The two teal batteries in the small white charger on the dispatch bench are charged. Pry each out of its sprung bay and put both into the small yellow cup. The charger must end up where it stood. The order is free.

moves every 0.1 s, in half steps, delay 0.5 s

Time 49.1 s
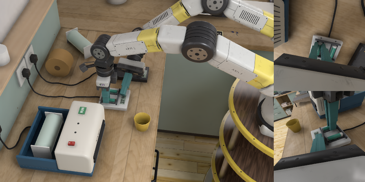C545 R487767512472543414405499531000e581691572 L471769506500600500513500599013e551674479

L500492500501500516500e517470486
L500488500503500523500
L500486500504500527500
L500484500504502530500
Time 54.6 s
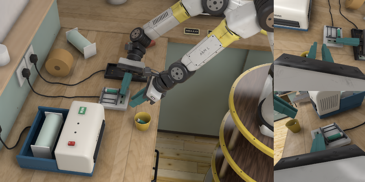C545 R486767512472543414405499531000e580691572 L495753488442580517526498597019e593633463

L458508560491494466500
L463518551493494468500
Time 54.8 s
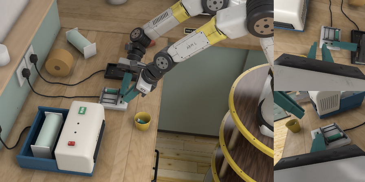C545 R487767512472543414405499531000e580691572 L490753494452587513522498597019e587637462

L471530541494494472500
L482530527494496480500
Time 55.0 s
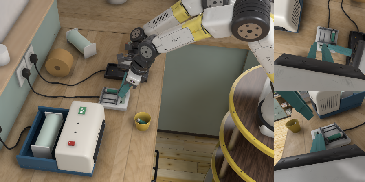C545 R486767512472543414405499531000e580691572 L485753502464593509520498598019e578642465

L490522513496498487500
L499510504
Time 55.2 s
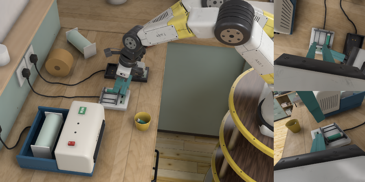C545 R486767512472543414405499531000e581691572 L480754509476597506518498598023e568650469

hold
hold
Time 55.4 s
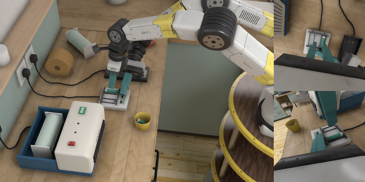C545 R486767512472543414405499531000e581691572 L475756515489599503516499599023e559660476

L501498499500500500500
hold
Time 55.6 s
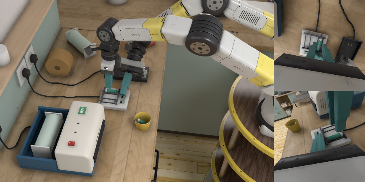C545 R486767512472543414405499531000e581691572 L473760518497600501514500599023e553670481

hold
hold
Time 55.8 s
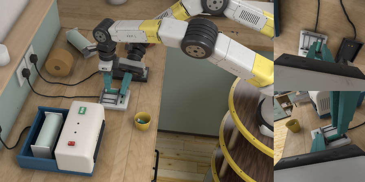C545 R486767512472543414405499531000e581691572 L472761519500600500514500599023e551673483

hold
hold
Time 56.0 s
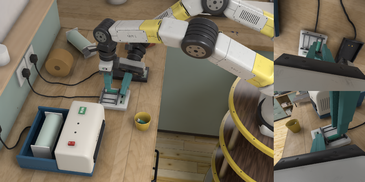C545 R487767512472543414405499531000e581691572 L473761519500600500514500599023e551673483

hold
hold
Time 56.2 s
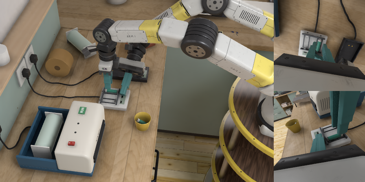C545 R487767512472543414405499531000e581691572 L472761519500600500514500599023e551673483

L501510499
L501522499
L501528499500502500500
L501528499
L501524499
L503516500
hold
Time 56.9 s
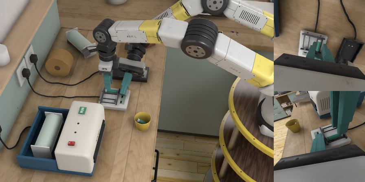C545 R487767512472543414405499531000e581691572 L472762519500600500514500599023e551674483

L503500500
hold
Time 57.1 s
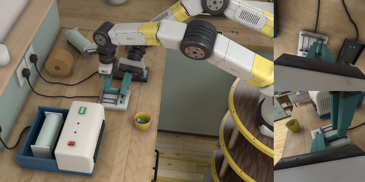C545 R487767512472543414405499531000e581691572 L472765518500600500514500599023e550675483

L503498500500500500477
hold
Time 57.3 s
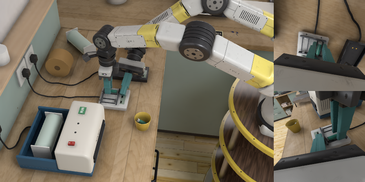C545 R487767512472543414405499531000e581691572 L472768518500600500514500599023e550676483

hold
hold
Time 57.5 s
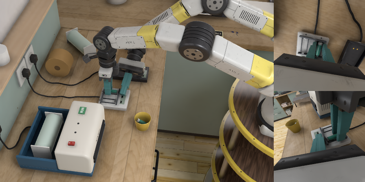C545 R487767512472543414405499531000e581691572 L472769518500600500514500599023e550676483

hold
hold
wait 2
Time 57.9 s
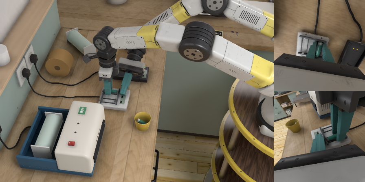C545 R487767512472543414405499531000e581691572 L472769518500600500514500599023e549676483

hold
hold
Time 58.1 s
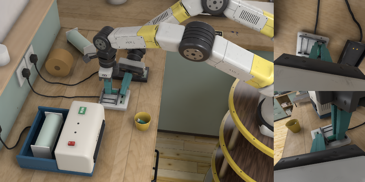C545 R487767512472543414405499531000e581691572 L472769518500600500514500599013e549676483

L501496499500500508500
L503494500501500516500
L503490500504500521500
L501488499504500524500
L501484499503500528500
L500482500503500528500
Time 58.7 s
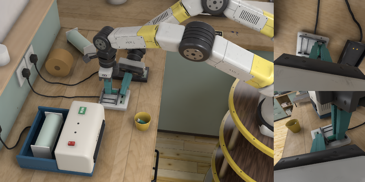C545 R487767512472543414405499531000e581691572 L472769518500600500514500599013e549676483

L499476501504500527500
L500466500504500527500
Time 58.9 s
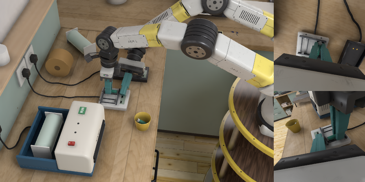C545 R487767512472543414405499531000e581691572 L472769518494600501514500599013e552672482

L506454500503500520500
R506514503 L510444493501500516500
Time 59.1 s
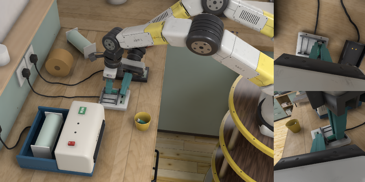C545 R487767512472543414405499531000e581691572 L472768518485599503514500599013e555666480

R507502510 L525448469503504517500
R513488521 L542460443506506523500
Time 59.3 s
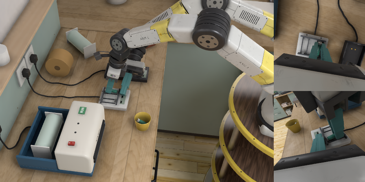C545 R487767512472543414405499531000e581691572 L472767518475597504514500599013e559661479

R519466541 L555476425506508525500
R523450559 L560488422504508527500
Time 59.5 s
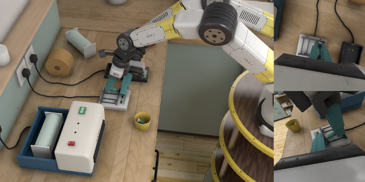C545 R487767512472543414405499531000e580691572 L472763518465593505514500599013e564655479

R522454561 L558496430504508524500
R520462554 L553498440506508520500
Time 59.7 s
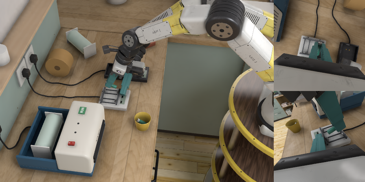C545 R487767512472543414405500531000e581691572 L472757518459591506514500599013e568650479

R519470544 L551496438506508520500
R514478534 L553494426504506524500
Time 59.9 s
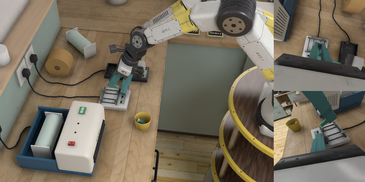C545 R487767513473544415405500531000e581689573 L475754514454588508516500599013e576644475

R509484520 L556494421504506527500
L552494425506506525500
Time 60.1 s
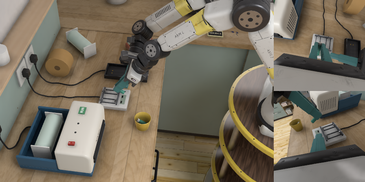C545 R490762520472545415405500531000e584685576 L483752503443581512520499598013e585638474

R503498503 L544496439506506520500
L531496460503504514500
